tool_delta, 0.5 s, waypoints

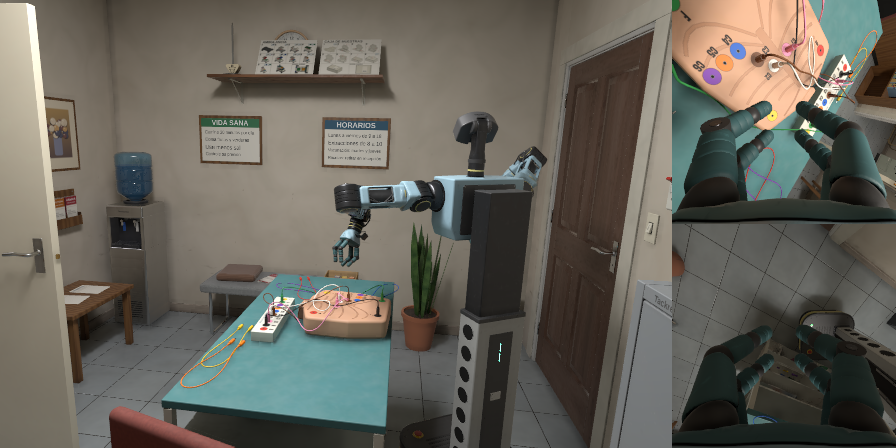R 720 502 2070, 10 99 2, 36 -2 -93, 24, tips 18 -20 131, 19 20 131, -19 20 131, -19 -20 131. L 38 483 1690, -33 83 -45, -73 -53 -43, 24, tips 19 20 131, 19 -20 131, -19 -20 131, -19 20 131. Base. Camera 693, 0 19 98, 100 -2 0

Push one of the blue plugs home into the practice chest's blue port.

R500500500500500500499i500500500m500500500r500500500 L507392446489521556501t500501500i500501500m500499499r500500500
